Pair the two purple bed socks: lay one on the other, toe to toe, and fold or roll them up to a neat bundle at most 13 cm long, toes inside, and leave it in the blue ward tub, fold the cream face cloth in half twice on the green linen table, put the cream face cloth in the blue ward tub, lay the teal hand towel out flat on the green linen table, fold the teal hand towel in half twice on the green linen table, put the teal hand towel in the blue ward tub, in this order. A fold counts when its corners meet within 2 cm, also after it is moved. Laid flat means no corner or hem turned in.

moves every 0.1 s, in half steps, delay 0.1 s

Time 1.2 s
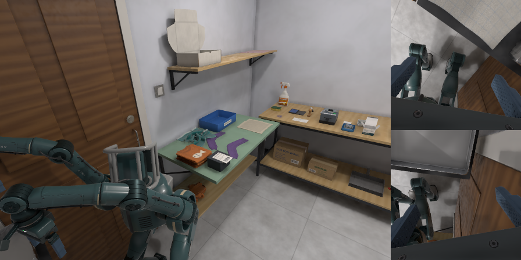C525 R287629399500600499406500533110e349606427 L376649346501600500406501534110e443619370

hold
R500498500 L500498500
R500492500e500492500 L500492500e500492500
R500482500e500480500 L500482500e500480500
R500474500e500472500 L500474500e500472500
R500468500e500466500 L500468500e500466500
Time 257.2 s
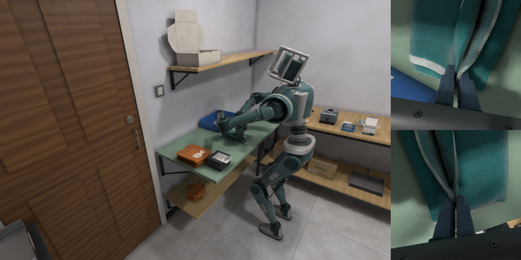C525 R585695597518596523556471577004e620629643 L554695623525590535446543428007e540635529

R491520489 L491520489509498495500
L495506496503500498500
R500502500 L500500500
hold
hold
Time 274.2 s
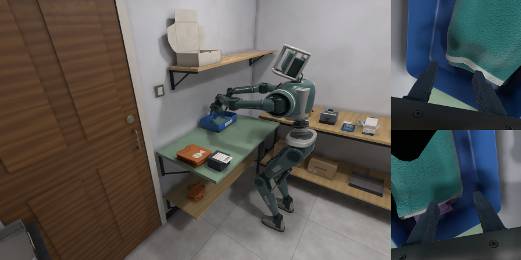C525 R560673704473594523430465562050e649618687 L532677673471594520573535442050e565618588

R578476455464510460500 L546494431462490464500
R553482468476506472500 L533496452472492474500
R521494488489502488500 L515500482
hold
R499502498
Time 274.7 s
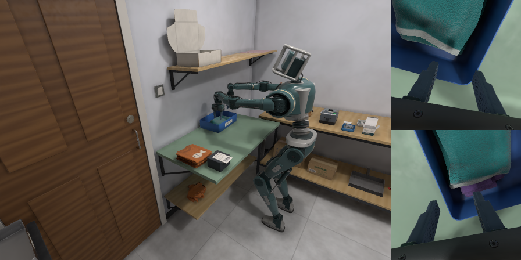C525 R575668695500600500429500571050e650615688 L542675659495600494582501442050e566617590

hold
L500500500
hold
R502502499
hold
hold
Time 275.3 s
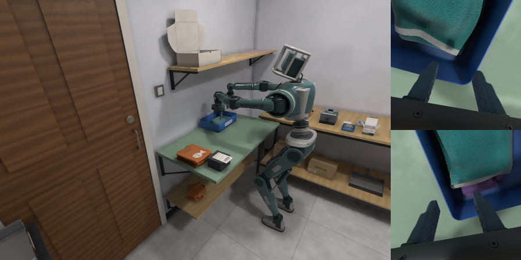C525 R575668695501600500429501571050e650615687 L542675659495600493582500443050e566617590

hold
L509504483507500501500
L519508464515500503500
R500500500 L521510452520500503500e444510403
R500500500 L524510452522502502500e455508406
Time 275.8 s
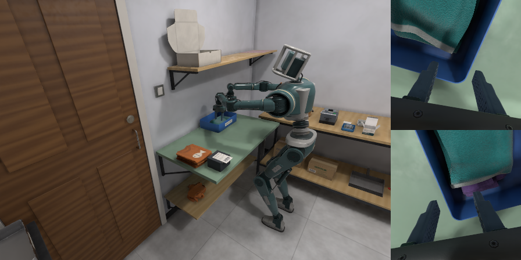C525 R575668695501600500429501571050e650615687 L544677654493600501582506443050e560618582

L518508467516502500500
L508504486
L502500499
hold
R500500500500500500495
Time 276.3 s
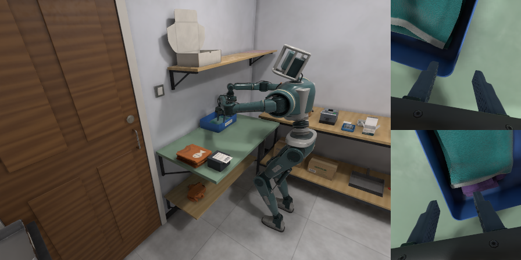C525 R575668695501600500429501571050e650615687 L547678648493599510581512443050e554620567

R498502501500516500500 L497500504499500498500
R495504503501540502500 L493500508496502497500
R495506503501552502500 L490500510496504497500
R494506506500556500500 L490500510496502497500
R493506504500554500500 L490500510496502497500
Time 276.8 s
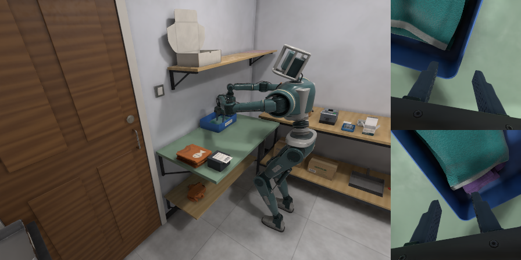C525 R575669696500600500454500589045e649616687 L546678650495600508581509441050e555620570

R495506503501554502500 L490500510495504498500
R496506505501556502500e496498497 L490500510495504498500
R494506506500554500500 L490500510496502497500
R493504504501554502500 L487500510496502497500
R495504503501556502500 L487500510496504497500
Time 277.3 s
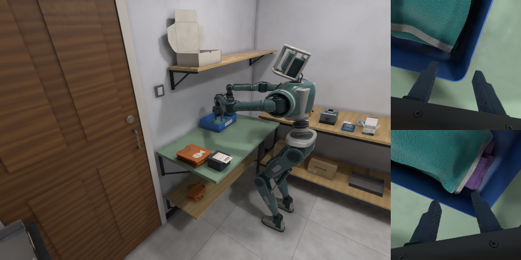C525 R573671697501600500505500600045e647616685 L543678653497600504579505439050e557619576

R496506505498556501500 L491500512496504497500
R494506506498554501500 L490500510497502499500
R493506504501554502500 L490498510497502499500
R495506503501554502500 L490498510496504497500
R497504504500538500500 L492500507
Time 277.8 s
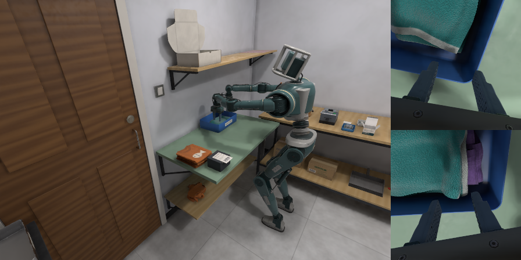C525 R571672698500600500555500584045e645617683 L540678656500600501577501437050e560619582

hold
L498500501
hold
hold
hold
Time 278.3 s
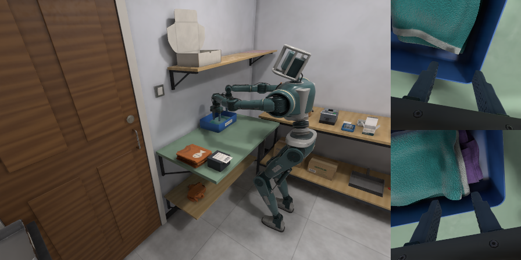C525 R571672698500600500564500577045e644618682 L539678656500600500577500436050e562619585

hold
hold
R500498500
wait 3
R496524497506500494503
R493548492512500489500
R492556490514500488500
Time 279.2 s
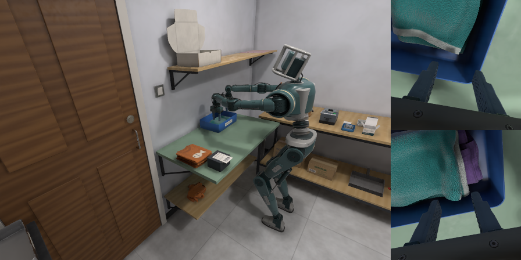C525 R571674698501600502564498577045e643618680 L539678656500600500577500436050e562619585

R494552494511502491500
R497544499509500495500
R499534503
R501530502
R501530502
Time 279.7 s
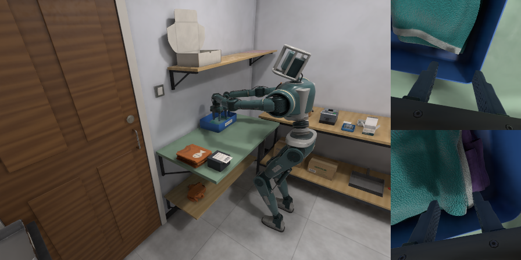C525 R570687697509599511563486576048e636623670 L539678656500600500577500436050e562619585

R501528502
R503526501
R503518501
hold
hold
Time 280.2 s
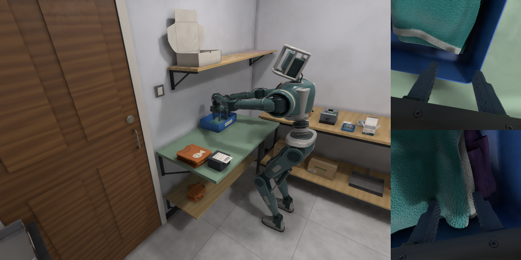C525 R570694697508599511564486576048e635626667 L539678656500600500577500436050e562619585

hold
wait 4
R497500495499500498460
R495502491499500498460
R495500491500500500490
R499500498500500500490
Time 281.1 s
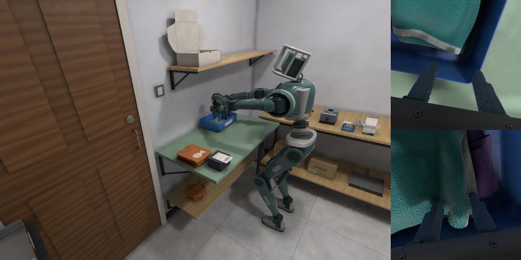C525 R570695696509599510563486576033e633625663 L539678656500600500577500436050e562619585

R501500502500500500490
R500500500500500500490
R500500500500500500490
R500500500500500500490
R500500500500500500492
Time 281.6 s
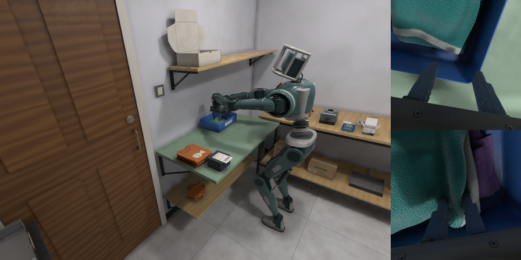C525 R569694696509599510564486576016e633625663 L539678656500600500577500436050e562619585

R500500500500500500494
hold
hold
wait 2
R500500500500500500490
hold
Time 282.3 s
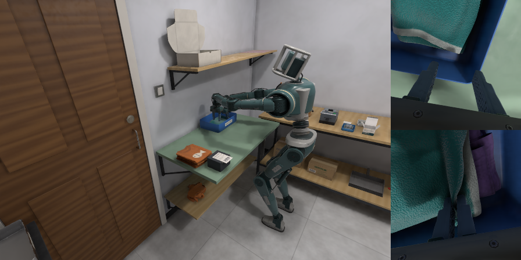C525 R569694696509599510563486576006e633625663 L539678656500600500577500436050e562619585

R502500503
R506498506
R507496508
R507498508
R504498503
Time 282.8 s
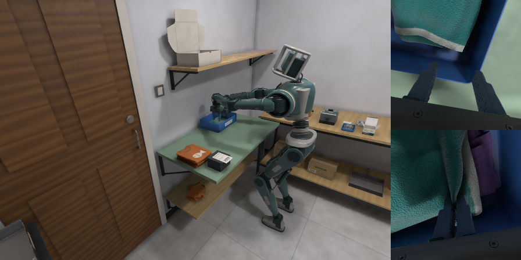C525 R570694697509599511563486576005e635626666 L539678656500600500577500436050e562619585

hold
hold
hold
hold
R500500500500500500535
hold
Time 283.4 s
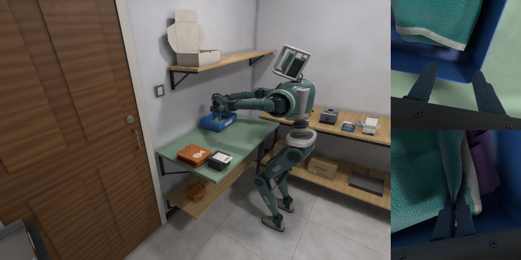C525 R571694698509599510563486576005e636626668 L539678656500600500577500436050e562619585

hold
hold
hold
hold
R500498500
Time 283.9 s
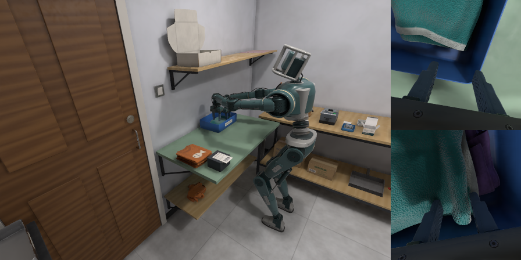C525 R571694698509599510563486576040e636626668 L539678656500600500577500436050e562619585

R503488505497502504500 L498500497
R509474511494502506500e532488549 L494502494503500496500
R511460508489498509500e542482559 L493504492504500495500
R508450498488496511500 L491504489504500495500
R509442491489484509500 L494504490504500495500
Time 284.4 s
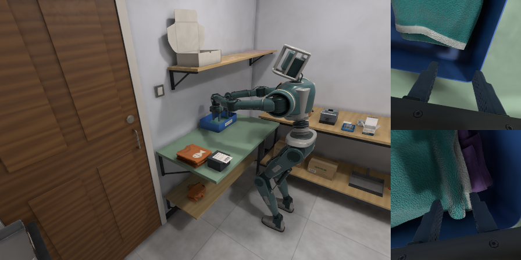C525 R572688699505600506564492577040e642624677 L538678655502600502577500436050e561619583

R510438485493470504500 L496504493
R512438480496458500500 L495502496503500498500
R513440479497454499500 L495502496
R509462488500470500500
hold
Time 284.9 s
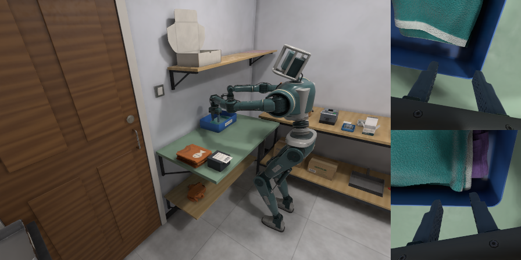C525 R575673695500600500542500591040e650618687 L537679653504600505577500436050e559620580

hold
hold
hold
hold
L502498503503526501487
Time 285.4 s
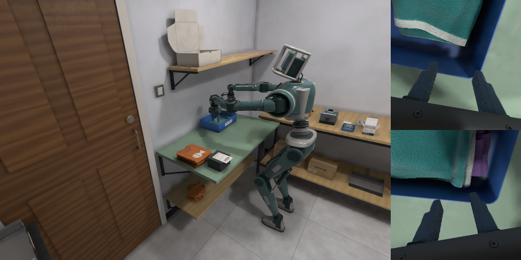C525 R576670694500600501535500594040e651618688 L536679653504600505577500436050e559620580

L507498508505552504500
L507498508504560507500
L507498508503560505500
L508498510503562505500e500492504
L508498510504562507500
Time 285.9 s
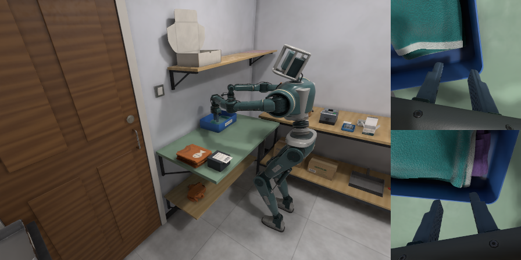C525 R576670694500600500535500594040e650618688 L538678655503600506543505410037e559620580

L508498510502562508500
L505500509501560506500
L507504508501560506500
L507508508502560508500
L507518508502560508500
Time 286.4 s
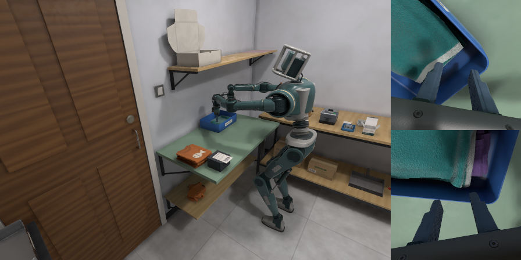C525 R576670694500600500535500594040e650618688 L540679658499600508480508402037e560619580

L506530506501558506500
L504548503501552506500e503516505
L501558502501542506500
L501540502500524504500
hold
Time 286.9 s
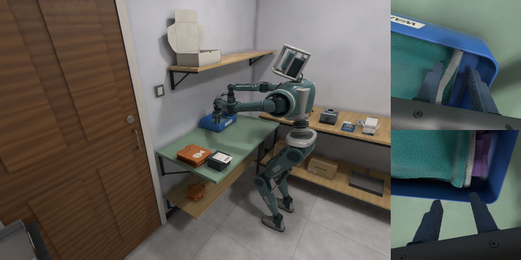C525 R576670694500600501535500594040e650618688 L541690659497599510437506423037e561623581

hold
L499500498500500500500
hold
L500504500
L499526503
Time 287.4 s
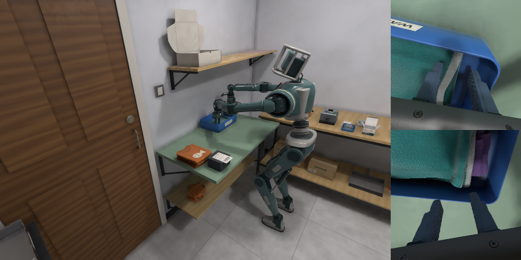C525 R576670694500600500535500594040e650618688 L541690659497599510436505424037e561624581

L498550505499500498500
L497552504
L499538503
L500520500
L500508500
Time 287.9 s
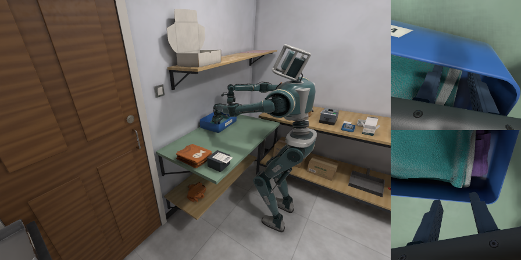C525 R576670694500600501535500594040e650618688 L540701660497600510436506424037e564629584

hold
hold
hold
L502504499500500500463
R500500500 L505502504
L510502510
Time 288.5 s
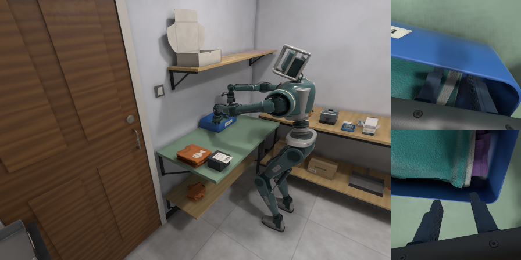C525 R576670694500600501535500594040e650618688 L541701660498599510436506424031e565630584

L510502510
L508502510498500501500
L506504506
hold
L502506499
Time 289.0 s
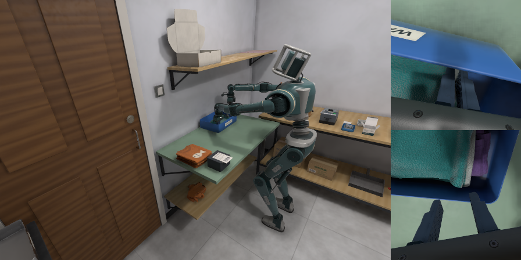C525 R576670694500600501535499594040e651618688 L543700662497599510435506424005e566630587

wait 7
L506486506
L507468512
L506460519500498500500
L502460524501498502500
L501462527
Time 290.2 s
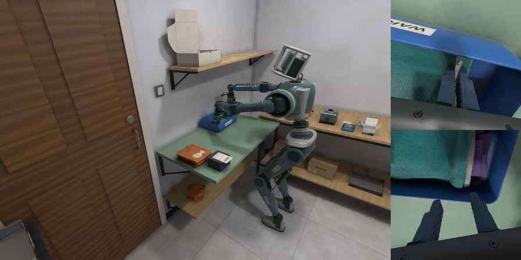C525 R576670694500600500535500594040e651618688 L544695665497599510436505423005e567627589

L500466525501500502500
L500478516
hold
hold
hold
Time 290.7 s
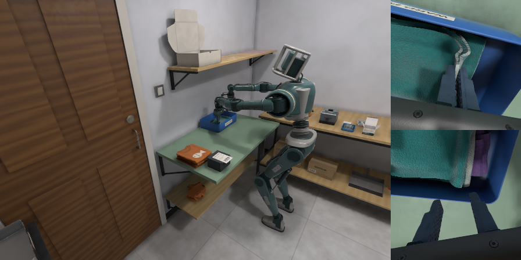C525 R576670694500600501535500594040e651618688 L544688670496599510436505423005e570623594

hold
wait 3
L500512491505500497500
L498524485508500493500
L499530482507500492500
L500530484507502492500
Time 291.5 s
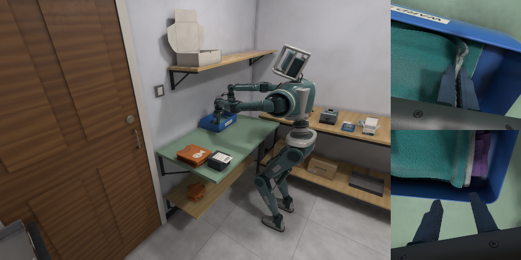C525 R576670694500600501535499594040e651618688 L543691668499599514436510424005e567625590

L499530487509502491500
L497528490510500492500
L499518494
hold
hold
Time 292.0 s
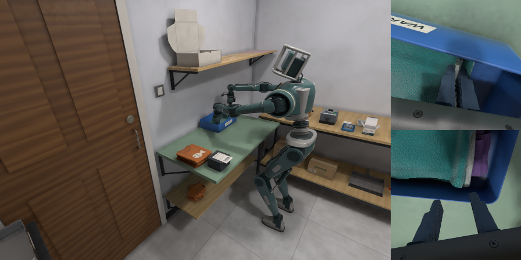C525 R576670694500600500535500594040e651618688 L543697665504598520436518425005e564630584

hold
L500500500499500498521
hold
hold
hold
L499498498498500501500
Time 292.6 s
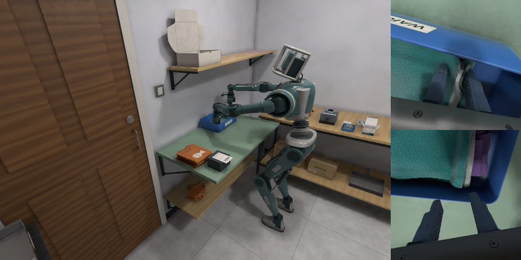C525 R576670694500600500535500594040e651618688 L543697665505598519436518425026e565630584

L491484491492500507500
L483468482485498510500
L485450481483494510500
L491438484485488506500e493456504
L496442489489474501500
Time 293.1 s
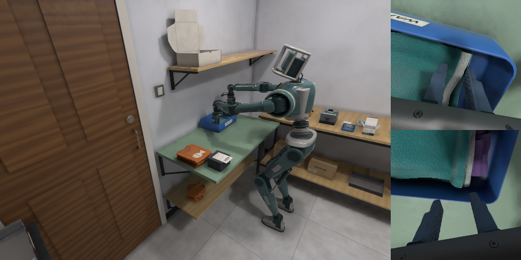C525 R576670694500600501535500594040e651618688 L540691662499599510437507422026e564626585

L496454489495460498500
L498472492496450497500
L496484493498444497500
L499492494500442496500
L496494493501442497500
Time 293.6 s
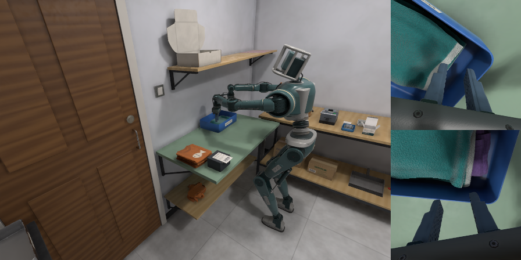C525 R576670694500600500535500594040e651618688 L540680659498600503472502404026e563620585

L496496493501444497500
L496496493500442496500
L496498493500442496500e496494497
L497498495501442497500
L497496495501442497500
